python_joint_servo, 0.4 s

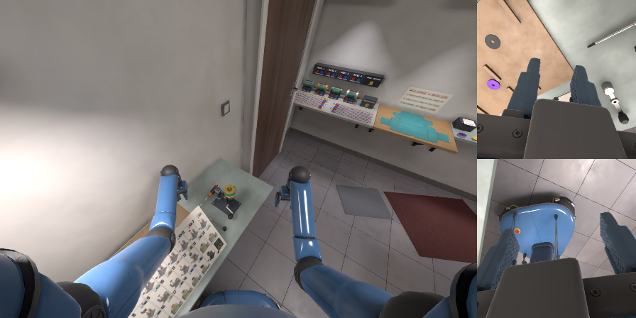R joints 1 14 101 0 -115 -1, 508 -224 233, 0 0 -100, 0 -100 0, 94. L joints 13 27 63 0 -91 0, 585 331 138, 0 0 -100, 23 -97 0, 37. Torso joints 835. Base. Camera 111 2 962, 69 2 -72, 2 -100 0
right.servo_j([0.021, 0.245, 1.761, 0.001, -2.006, -0.020])
right.gripper.move(0.094)
left.servo_j([0.226, 0.479, 1.106, 0.004, -1.586, 0.003])
left.gripper.move(0.037)
torso.move(0.835)
base.move(0.000, 0.000, 0.000)

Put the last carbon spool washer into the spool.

right.servo_j([0.021, 0.246, 1.760, 0.000, -2.006, -0.021])
left.servo_j([0.406, 0.448, 0.973, -0.002, -1.417, 0.014])
